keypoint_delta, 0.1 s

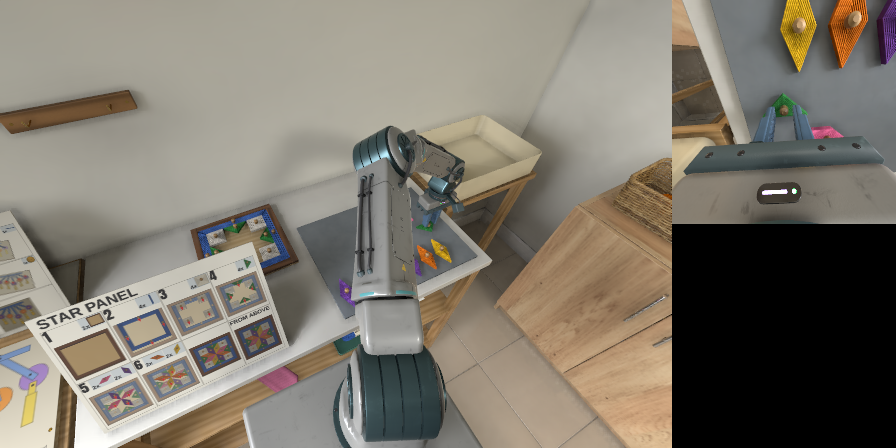R 311 756 682, 0 100 0, -90 0 -44, 24. Base. Camera 798, 0 75 66, 100 0 0

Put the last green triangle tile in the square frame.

R500508499501499501501499501 B500500500
